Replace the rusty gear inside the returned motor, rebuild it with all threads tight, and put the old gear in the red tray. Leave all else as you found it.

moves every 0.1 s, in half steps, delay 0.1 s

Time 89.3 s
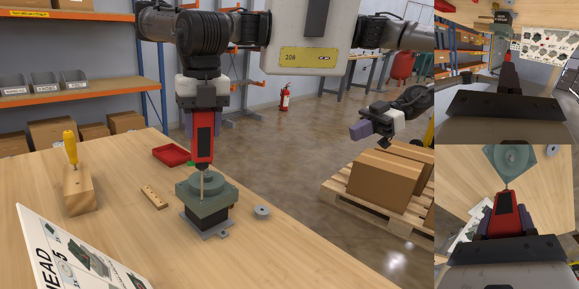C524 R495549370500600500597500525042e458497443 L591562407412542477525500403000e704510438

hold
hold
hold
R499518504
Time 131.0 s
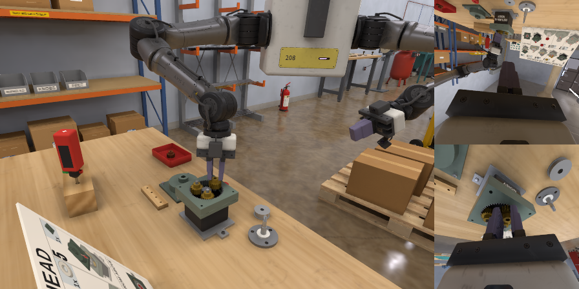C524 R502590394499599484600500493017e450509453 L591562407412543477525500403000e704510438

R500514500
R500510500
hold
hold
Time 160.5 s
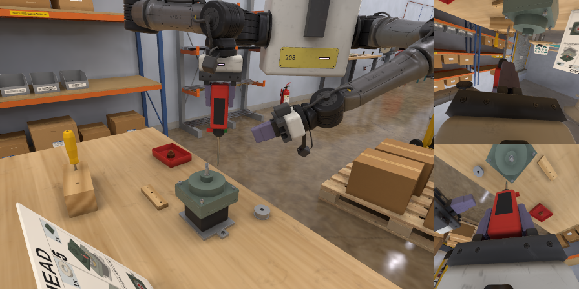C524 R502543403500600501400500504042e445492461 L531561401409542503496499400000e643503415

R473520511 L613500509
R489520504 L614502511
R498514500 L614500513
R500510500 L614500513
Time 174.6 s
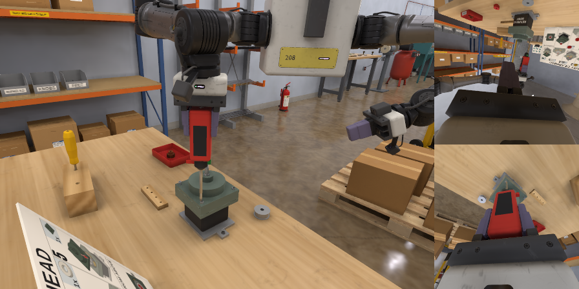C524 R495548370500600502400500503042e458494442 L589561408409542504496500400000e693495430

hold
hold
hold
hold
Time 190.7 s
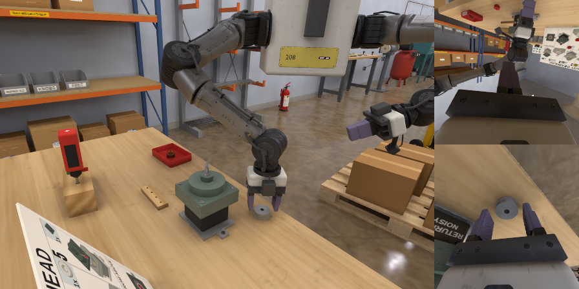C524 R535611394500600500600500502057e476524432 L589561408409542504496500400000e693495430

R498500500
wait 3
R500508500
R500516500
R500524500
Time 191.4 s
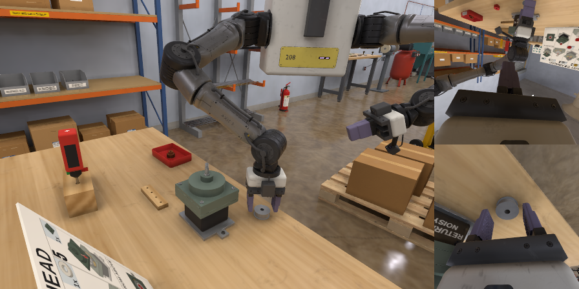C524 R534613394500600500600500502057e476525432 L589561408409542504496500400000e693495430

R500524500
R500520500
R500514500
R500508500
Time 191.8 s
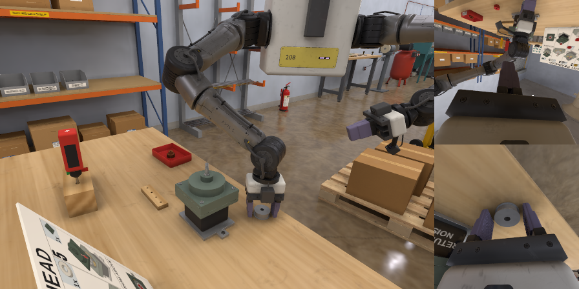C524 R535617394500600500600500502057e477527433 L589561408409542504496500400000e693495430

hold
hold
R500500500500500500460
R500500500500500500460
R500500500500500500460
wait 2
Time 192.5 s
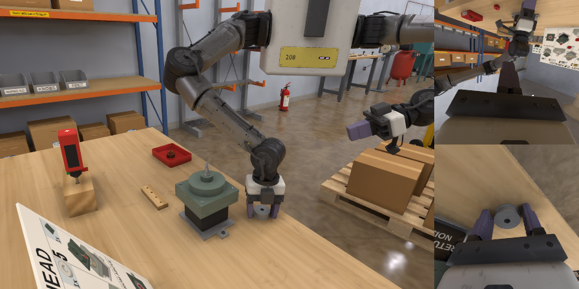C524 R535618394500600500600500502047e477527433 L589561408409542504496500400000e693495430

R500500500500500500460
R500500500500500500490
R500500500500500500490
R500500500500500500490
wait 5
R500484500
R498464500
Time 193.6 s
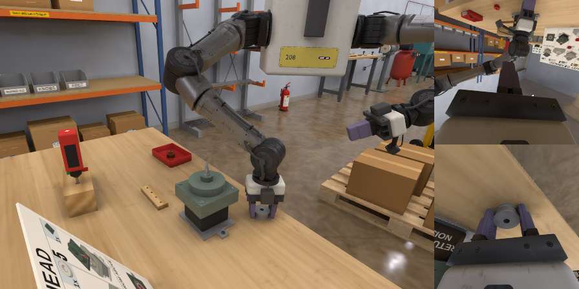C524 R535617394500600500600500502043e477527433 L589561408409542504496500400000e693495430

R495432497e477458502
R490410498e471442502
R480394496
R468392496
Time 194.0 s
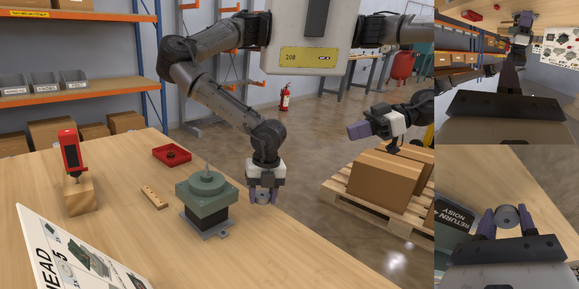C524 R532600393500600500600500502043e471517434 L589561408409542504496500400000e693495430

R455396493
R441404490
R425416489
R413426486e448456547
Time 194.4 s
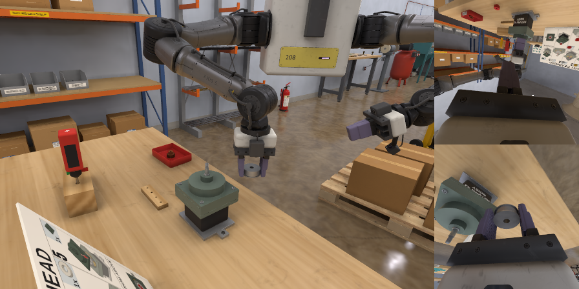C524 R521579391500600500600500502043e461506440 L589561408409542504496500400000e693495430

R403440484e454464546
R404454483e458476547
R415476485e468490538
R435498491e481496523
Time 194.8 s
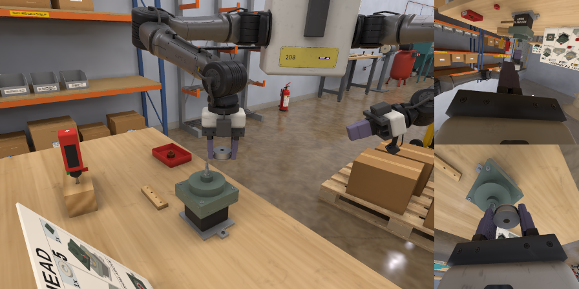C524 R502570388500600500600500502043e452501449 L589561408409542504496500400000e693495430

R462516494
R484520497
R496516499
R500506500
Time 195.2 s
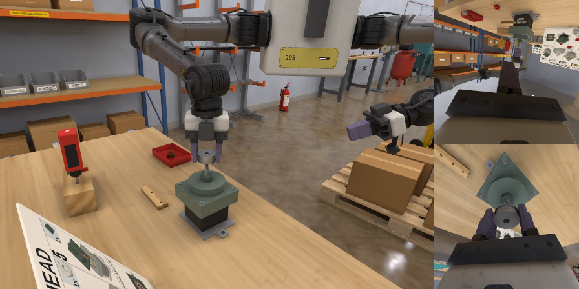C524 R496573387500600500600500502043e451502451 L589561408409542504496500400000e693495430

hold
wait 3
R502500500
hold
hold
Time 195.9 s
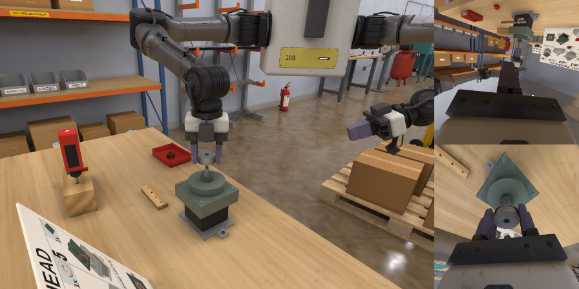C524 R497573387500600500600500502043e451502451 L589561408409542504496500400000e693495430

hold
R500508500
R500518500
R500520500
R500516500
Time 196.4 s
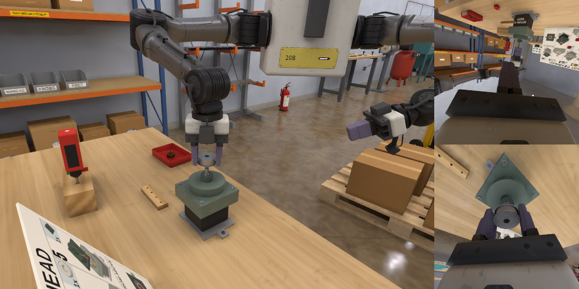C524 R497575387500600500600500502043e452503450 L589561408409542504496500400000e693495430

R500512500
R500510500
hold
hold
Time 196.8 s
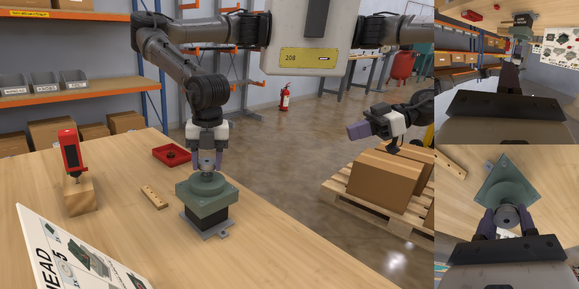C524 R497578387500600500600500502043e452504450 L589561408409542504496500400000e693495430

hold
R500510500
R500520500
R500522500
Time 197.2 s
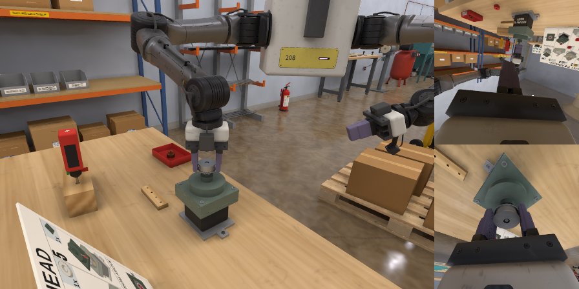C524 R497580387500600500600500502043e452505450 L589561408409542504496500400000e693495430

R500514500
R500506500
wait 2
R500502500500500500511
hold
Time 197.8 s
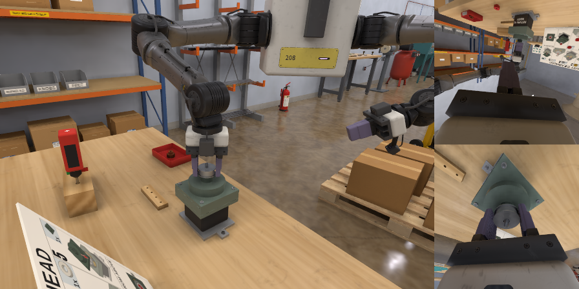C524 R497582387500600500600500502043e452506449 L589561408409542504496500400000e693495430

hold
hold
hold
hold
R500492500
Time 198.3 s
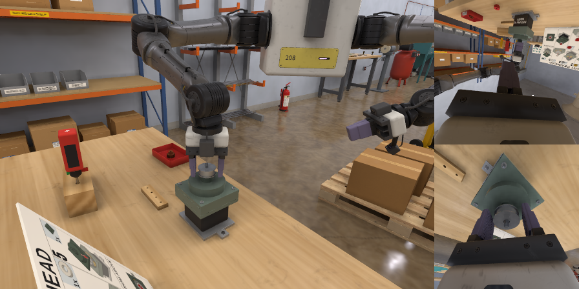C524 R497582387500600500600500502054e453506449 L589561408409542504496500400000e693495430

R500476500
R503462507500494500488
R505454515500486500500
R511462535500472500500
